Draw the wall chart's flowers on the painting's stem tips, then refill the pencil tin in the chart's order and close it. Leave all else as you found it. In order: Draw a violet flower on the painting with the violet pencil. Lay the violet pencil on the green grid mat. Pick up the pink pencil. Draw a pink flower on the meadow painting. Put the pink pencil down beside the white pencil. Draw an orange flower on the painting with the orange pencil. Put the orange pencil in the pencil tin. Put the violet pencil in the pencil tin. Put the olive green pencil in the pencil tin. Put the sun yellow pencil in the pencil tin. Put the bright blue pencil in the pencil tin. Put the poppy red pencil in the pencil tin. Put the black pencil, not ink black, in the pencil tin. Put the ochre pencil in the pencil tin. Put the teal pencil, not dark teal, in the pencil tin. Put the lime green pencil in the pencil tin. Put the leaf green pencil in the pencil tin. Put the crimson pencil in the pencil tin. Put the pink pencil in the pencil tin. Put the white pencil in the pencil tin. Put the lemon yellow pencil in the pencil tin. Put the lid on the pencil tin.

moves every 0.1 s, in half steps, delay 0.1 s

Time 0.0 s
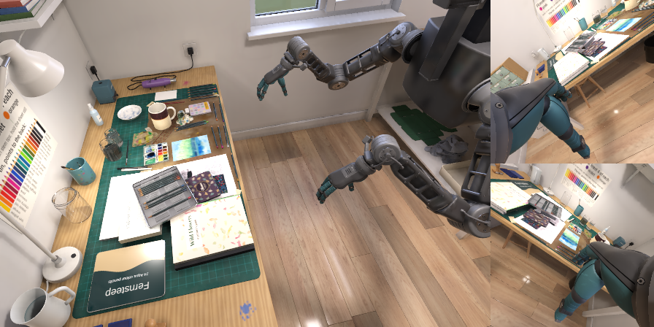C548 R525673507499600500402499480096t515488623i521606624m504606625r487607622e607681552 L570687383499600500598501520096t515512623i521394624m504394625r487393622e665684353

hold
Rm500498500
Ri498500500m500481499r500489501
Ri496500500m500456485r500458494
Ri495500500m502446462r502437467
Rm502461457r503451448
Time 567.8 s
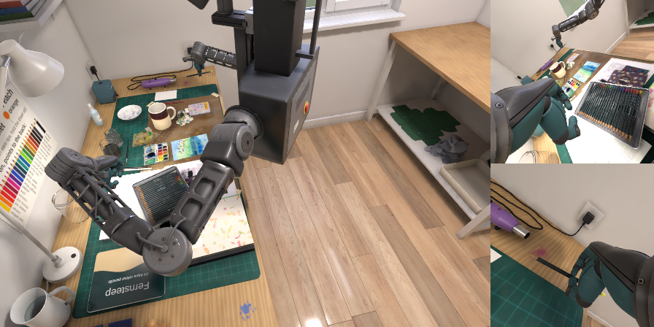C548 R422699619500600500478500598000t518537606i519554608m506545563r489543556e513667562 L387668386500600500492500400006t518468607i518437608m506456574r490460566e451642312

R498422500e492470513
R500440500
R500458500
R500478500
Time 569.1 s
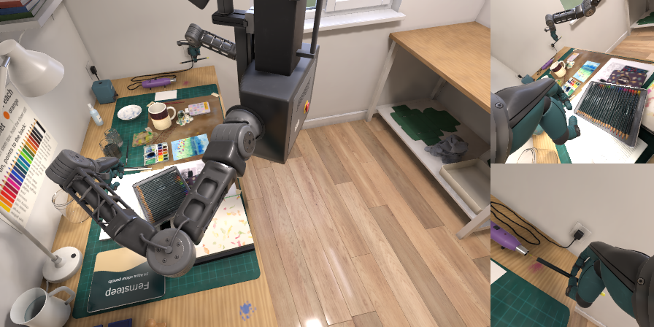C548 R417685616500600500475500597000t518537606i519554608m506545563r489543556e508661564 L390668383500600500495500400006t518468607i518437608m506456574r490460566e455642310

B493495529
B492494535
B490494540
B487493546
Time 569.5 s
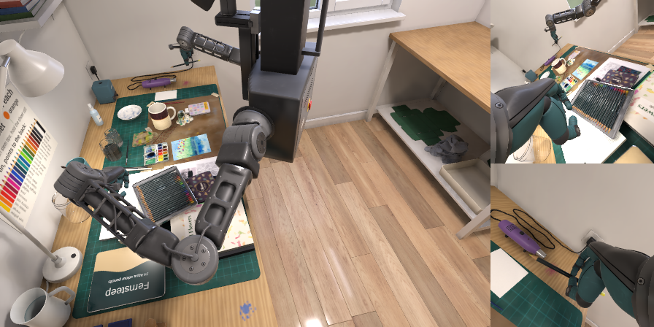C548 R402685604500600500464500593000t518537606i519554608m506545563r489543556e499661563 L401668369500600500506500400006t518468607i518437608m506456574r490460566e472642305

B485492551
B483491556
B481491560
B479492565
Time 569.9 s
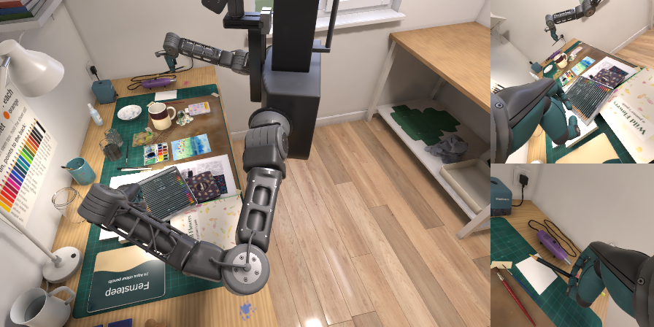C548 R384685582500600500449500586000t518537606i519554608m506545563r489543556e487661559 L423668351500600500523500403006t518468607i518437608m506456574r490460566e502643300

B476492569
B473492572
B470493575
B468494579
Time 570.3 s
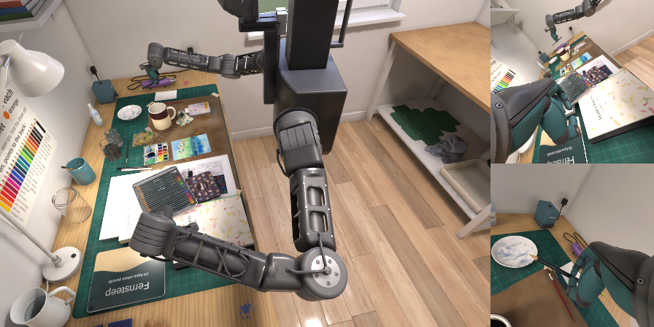C548 R370685554500600500434500575000t518537606i519554608m506545563r489543556e474661549 L451668333500600500541500409006t518468607i518437608m506456574r490460566e543643298

B466495582
B465497584
B463500585
B462503586
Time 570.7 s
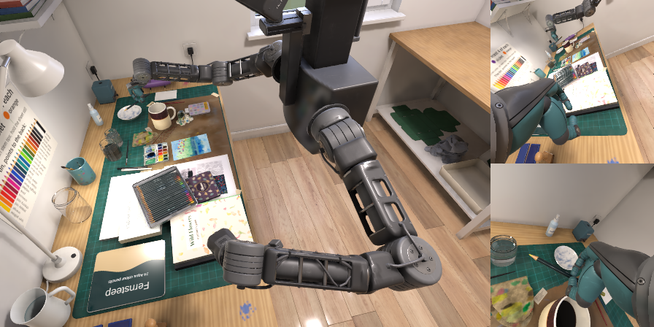C548 R362685505500600500416500554000t518537606i519554608m506545563r489543556e465661531 L501668315500600500564500423006t518468607i518437608m506456574r490460566e593643305

B461505587
Rt502506497 B461507588
B461509588
B462512588
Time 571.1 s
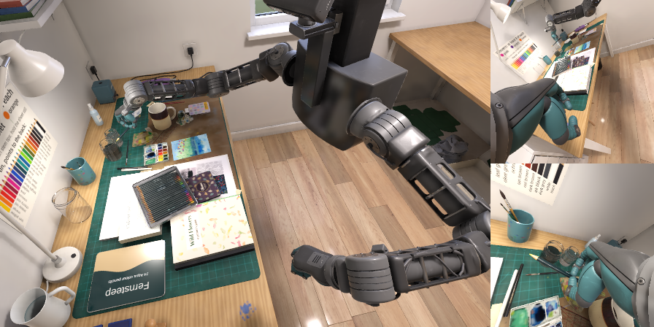C548 R368685461500600500406500534000t518537606i519554608m506545563r489543556e462661507 L546668308500600500580500440006t518468607i518437608m506456574r490460566e643643322

B464515588
B466516586
B468517584
B471519582
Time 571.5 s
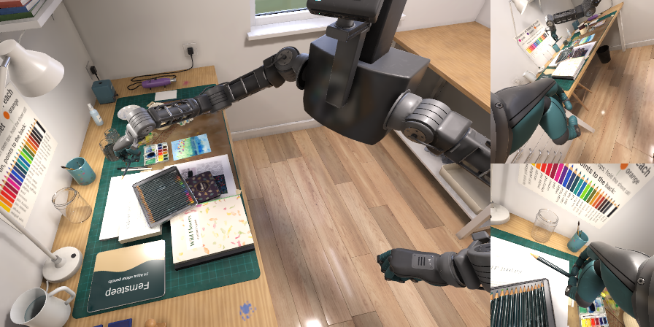C548 R387685412500600500400500509000t518537606i519554608m506545563r489543556e466661480 L598668308500600500592500462006t518468607i518437608m506456574r490460566e688643346

R500500500 B473520581
B476520578
B479520574
B481520570
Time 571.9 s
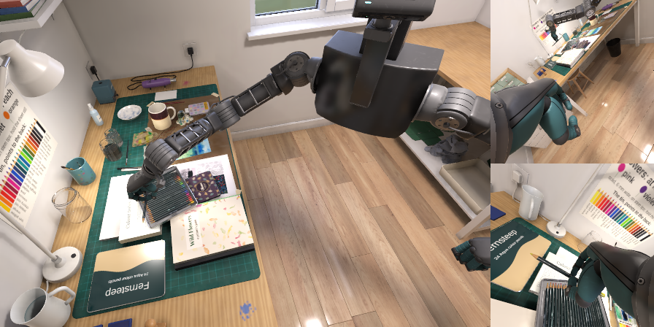C548 R415685368500600500401500486000t518537606i519554608m506545563r489543556e476661453 L644668316500600500599500484006t518468607i518437608m506456574r490460566e723643373

B484519567
B486518563
B488516559
B491515554
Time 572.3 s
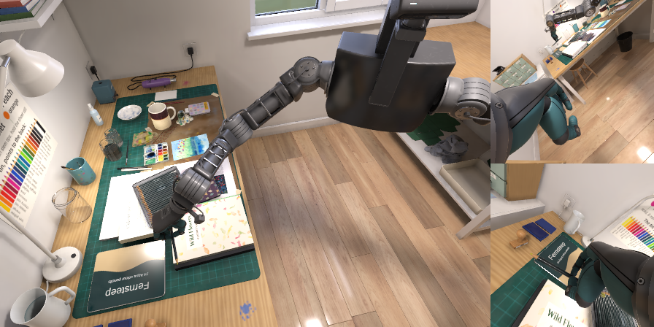C548 R447685333500600500406500465000t518537606i519554608m506545563r489543556e487661431 L682668329500600500600500505006t518468607i518437608m506456574r490460566e745643399

B493514549
B494512543
B495510538
B496508532
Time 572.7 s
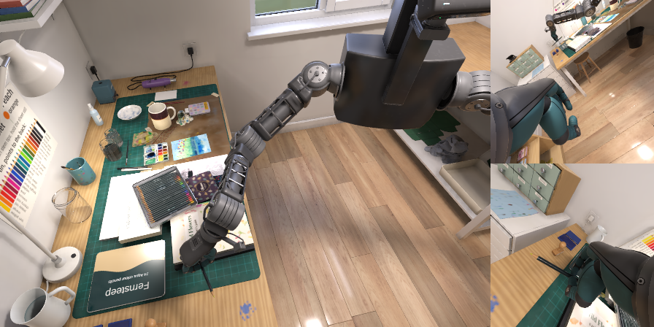C548 R469685314500600500411500454000t518537606i519554608m506545563r489543556e497661415 L702668339500600500599500517006t518468607i518437608m506456574r490460566e757643418

B497507527
B498506521
B499504515
B499502509
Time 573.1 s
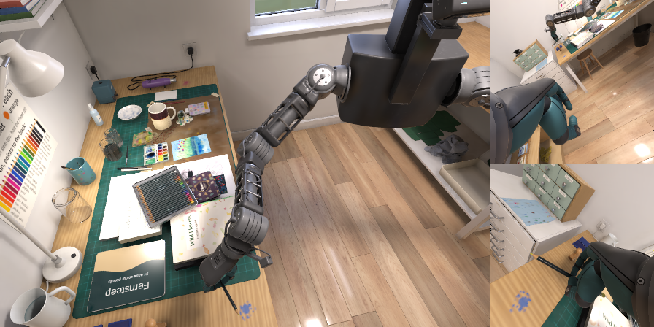C548 R479685306500600500414500449000t518537606i519554608m506545563r489543556e503661408 L710668344500600500597500522006t518468607i518437608m506456574r490460566e762642427

hold
hold
hold
hold
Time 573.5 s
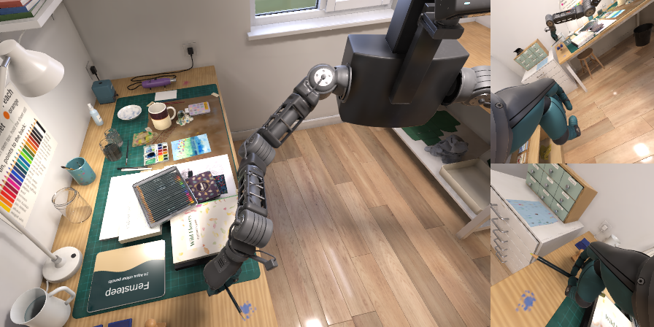C548 R479685306500600500414500449000t518537606i519554608m506545563r489543556e503661407 L711668344500600500597500523006t518468607i518437608m506456574r490460566e762642428

hold
R494502511500506500500
R483504523500512500500
R471510537500522500500
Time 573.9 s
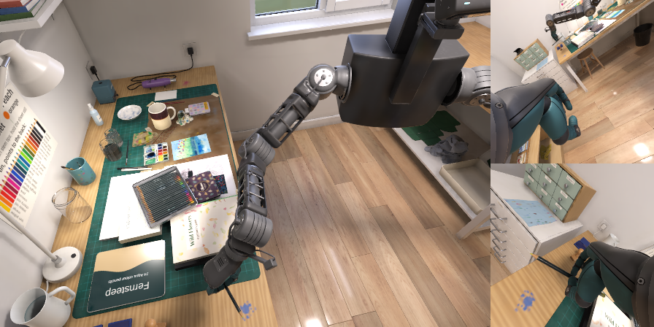C548 R477686309500600500411500454000t518537606i519554608m506545563r489543556e503662409 L711668345500600500597500523006t518468607i518437608m506456574r490460566e762642428

R463512548500528500500
R457514559502534500500
R455514564502536502500
R454516566502538502500
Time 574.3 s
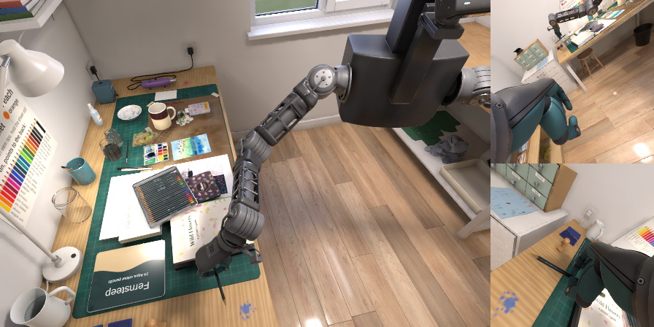C548 R469688319500600500403500474000t518537606i519554608m506545563r489543556e499664415 L711668345500600500597500523006t518468607i518437608m506456574r490460566e762642428

R453514564500538500500
R451514564500538500500
R451516564502538500500
R452516566502538500500
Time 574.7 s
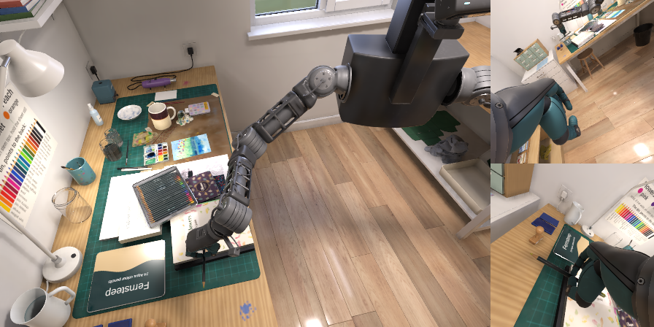C548 R459692333500600500400500502000t518537606i519554608m506545563r489543556e496665421 L711668345500600500597500523006t518468607i518437608m506456574r490460566e762642428

R454516566500538500500
R454514566500538502500
R453514564502538502500e486494525
R453514564502538500500
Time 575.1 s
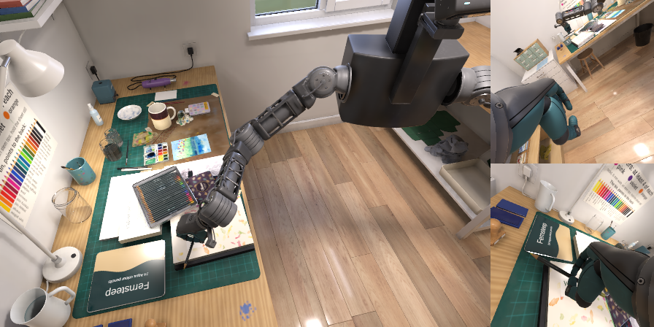C548 R449695347500600500404500530000t518537606i519554608m506545563r489543556e494665427 L711668345500600500597500523006t518468607i518437608m506456574r490460566e762642428

R452514566502538500500
R454516566500538500500
R454516566500538500500
R453516564502536500500
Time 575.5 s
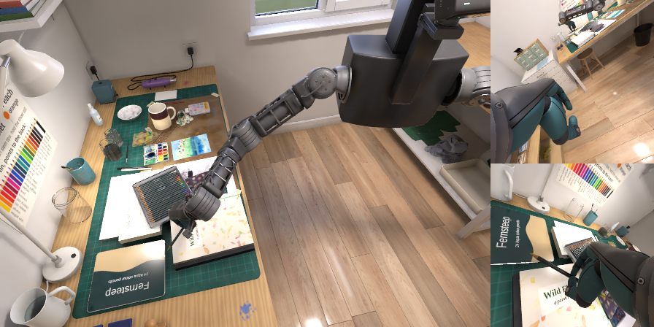C548 R439698361501600500416500555000t518537606i519554608m506545563r489543556e492665432 L711668345500600500597500523006t518468607i518437608m506456574r490460566e762642428

R451516564502536500500
R451516564500538500500
R453516564500538500500
R460516557502532500500
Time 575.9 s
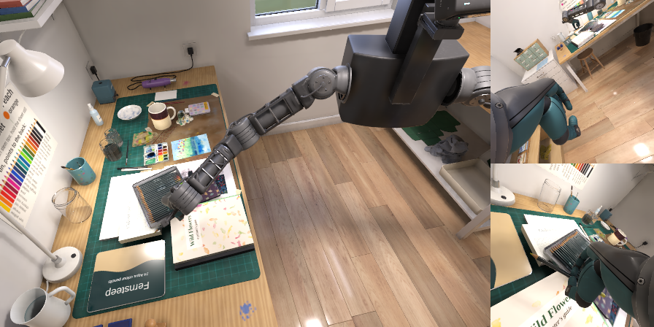C548 R428702376502600500437501578000t518537606i519554608m506545563r489543556e491664434 L711668345500600500597500523006t518468607i518437608m506456574r490460566e762642428

R467516548502526502500
R477516532500518502500
R487516518500512500500
R495510507
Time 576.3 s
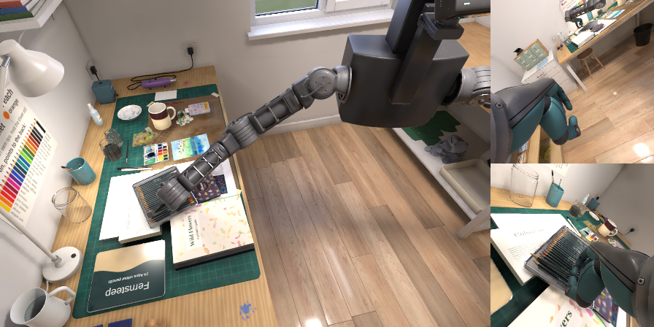C548 R424705382501600501446500584000t518537606i519554608m506545563r489543556e490664434 L711668345500600500597500523006t518468607i518437608m506456574r490460566e762642428

hold
hold
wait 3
R498500500
hold
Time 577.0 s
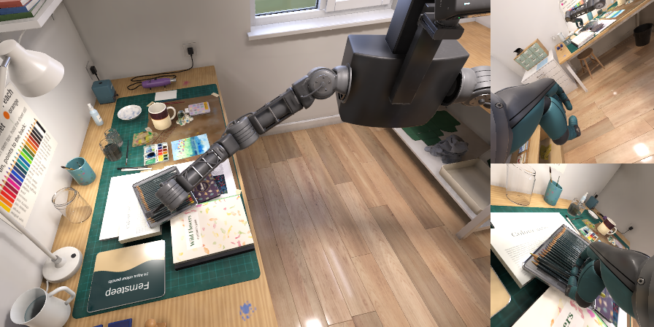C548 R424706382502600501447500585000t518537606i519554608m506545563r489543556e490664434 L711668345500600500597500523006t518468607i518437608m506456574r490460566e762642428

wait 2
R500502500
R500506500
R502510500
R502510502
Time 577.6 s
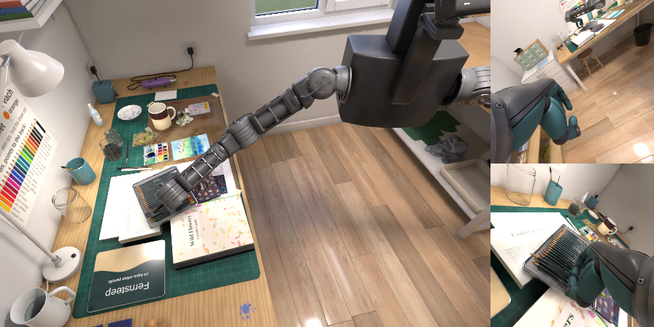C548 R424707382502600501447500585000t518537606i519554608m506545563r489543556e491664434 L711668345500600500597500523006t518468607i518437608m506456574r490460566e762642428

R500510502
R500510502
R500510500
R502510500
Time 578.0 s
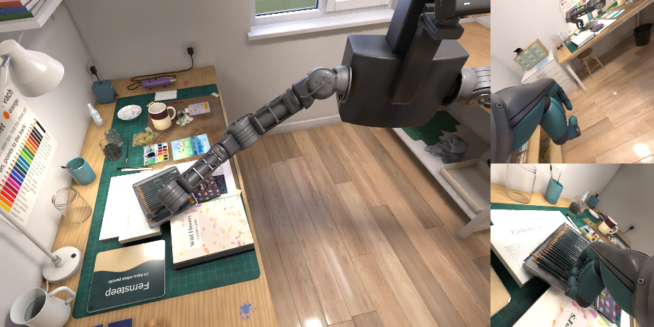C548 R424709383502600501447500585000t518537606i519554608m506545563r489543556e491665434 L711668345500600500597500523006t518468607i518437608m506456574r490460566e762642428

R502510502
R500510502
R500510500
R500510500
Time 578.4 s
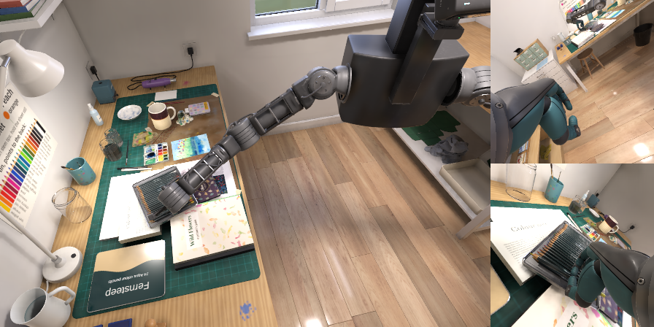C548 R424711383502600501447500585000t518537606i519554608m506545563r489543556e491665434 L711668345500600500597500523006t518468607i518437608m506456574r490460566e762642428

R500508500
R500508500
R500508500
R500508500
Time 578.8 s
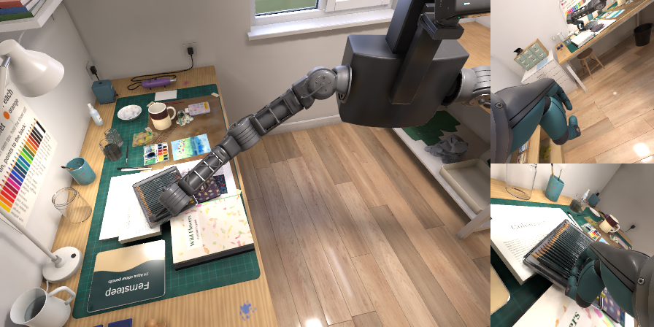C548 R424713383502600501447500585000t518537606i519554608m506545563r489543556e492666434 L711668345500600500597500523006t518468607i518437608m506456574r490460566e762642428

R500506500
R500506500
R500506500
R500508500
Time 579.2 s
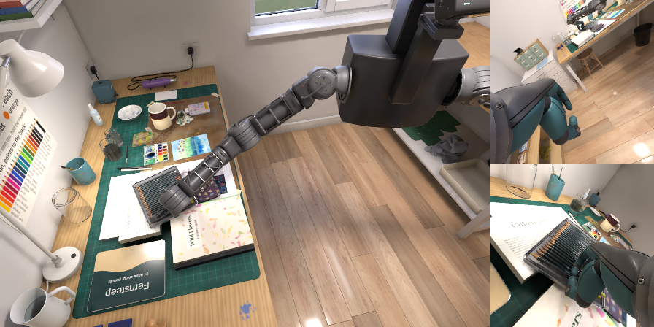C548 R424714383502600501447500585000t518537606i519554608m506545563r489543556e492666434 L711668345500600500597500523006t518468607i518437608m506456574r490460566e762642428

R500508500
R500508500
R500506500
R500500500
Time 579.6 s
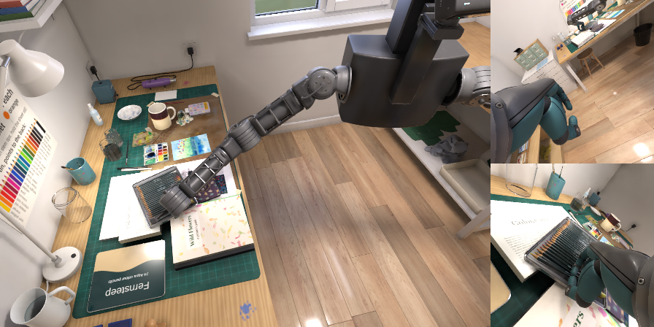C548 R424715383501600501447500585000t519537605i519554608m506545563r489543556e492667434 L711668345500600500597500523006t518468607i518437608m506456574r490460566e762642428

hold
hold
hold
hold
hold
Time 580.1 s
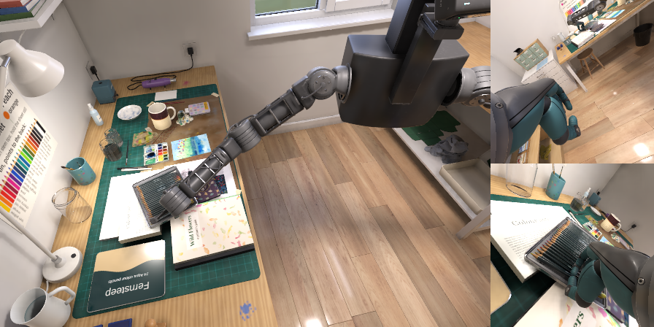C548 R424715383502600501447500585000t519537605i519554608m506545563r489543556e492667434 L711668345500600500597500523006t518468607i518437608m506456574r490460566e762642428

R500498500
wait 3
Rt501503499i500497499
Rt500500499i500499500
Rt500498500i500502500
Rt500496501i500504499
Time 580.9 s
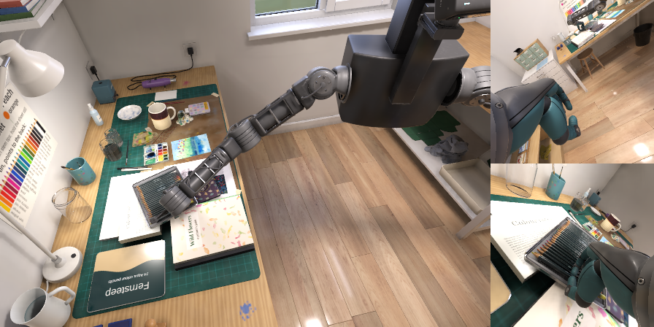C548 R424715383502600501447500585000t519536606i519555608m506545563r489543556e492666434 L711668345500600500597500523006t518468607i518437608m506456574r490460566e762642428

Rt500495500i500505499
Rt500498500i500505500m500499503r500499503
Rt499499500i499504500m500499506r501498506
Rm500500507r501497507
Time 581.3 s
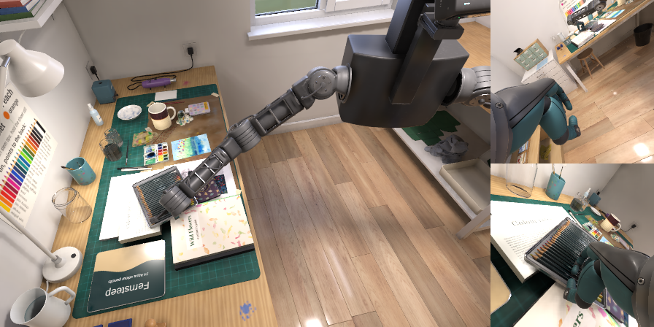C548 R424715383502600501447500585005t519533606i519561608m506544564r489542557e492666434 L711668345500600500597500523006t518468607i518437608m506456574r490460566e762642428

Rm500500506r500499506
Rm500500505r500500504
Rm500500504
hold
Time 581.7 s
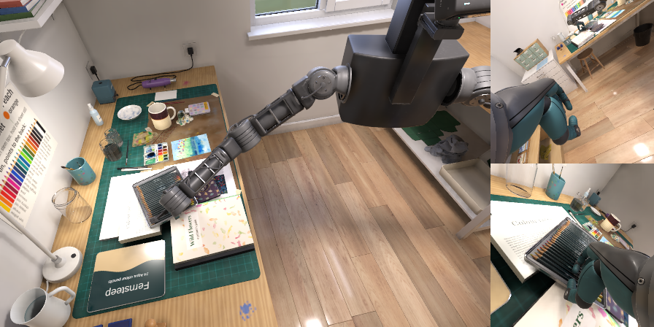C548 R424715383502600501447500585005t518532606i518562607m506544572r490540565e492666434 L711668345500600500597500523006t518468607i518437608m506456574r490460566e762642428

Rr500500501
R502490500500498500500
R504474499500496500500
R511464494500490500500
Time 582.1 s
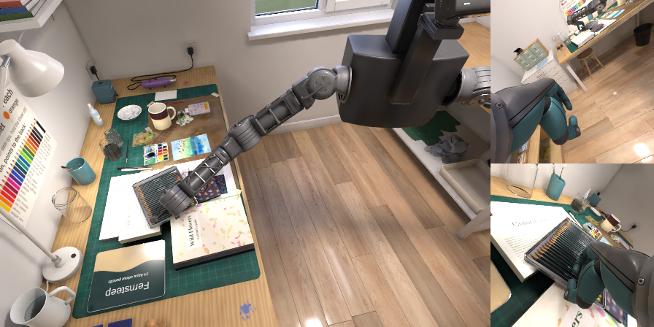C548 R424713383501600501445500584006t518532606i518562607m506544574r490540566e492666435 L711668345500600500597500523006t518468607i518437608m506456574r490460566e762642428

R524460488500478500500
R538460482500468500500
R544462481500464500500
R545466479500462500500
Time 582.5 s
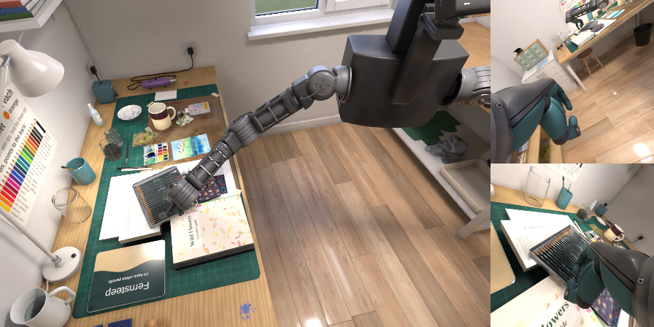C548 R431704379501600501430500571006t518532606i518562607m506544574r490540566e490666442 L711668345500600500597500523006t518468607i518437608m506456574r490460566e762642428

R545468479500460500500
R545468479500460498500
R545470479500462498500
R548470480500462498500
